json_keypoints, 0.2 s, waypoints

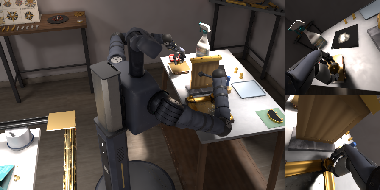R 602 -21 804, 0 0 -100, 84 55 0, 17, tips 14 31 124, 22 63 126, 4 62 124, -12 58 121, -27 59 109. L 607 337 851, 0 0 -100, -100 1 0, 40, tips 15 -20 124, 21 -74 125, 4 -75 125, -12 -69 122, -28 -71 109. Base. Camera -561 -975 1887, 44 67 -60, 83 -56 -2
{"right": {"points": [601.9, -20.7, 923.6, 586.3, -30.7, 803.7, 617.0, -10.7, 803.6], "thumb": [14.1, 30.5, 124.1], "index": [21.6, 62.8, 125.7], "middle": [4.2, 61.6, 124.4], "ring": [-12.4, 57.7, 121.3], "little": [-27.4, 59.4, 108.9]}, "left": {"points": [607.6, 336.7, 970.9, 577.7, 336.9, 850.9, 637.2, 336.5, 850.9], "thumb": [15.5, -20.0, 124.1], "index": [20.9, -74.3, 125.3], "middle": [4.0, -74.9, 125.0], "ring": [-12.1, -68.5, 121.6], "little": [-27.8, -70.6, 109.2]}, "base": [0.0, 0.0, 0.000]}

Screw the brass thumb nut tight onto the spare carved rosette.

{"right": {"points": [602.3, -20.5, 923.6, 591.3, -22.0, 803.6, 612.7, -18.9, 803.6], "thumb": [16.6, 41.0, 121.4], "index": [20.6, 54.5, 123.6], "middle": [4.3, 59.7, 123.6], "ring": [-12.4, 57.7, 121.4], "little": [-27.3, 60.1, 108.9]}, "left": {"points": [607.7, 336.7, 970.7, 585.3, 336.9, 850.7, 629.9, 336.6, 850.7], "thumb": [16.8, -34.2, 121.2], "index": [20.8, -64.8, 123.6], "middle": [4.1, -70.2, 124.1], "ring": [-12.2, -69.4, 121.6], "little": [-27.7, -71.1, 109.1]}}
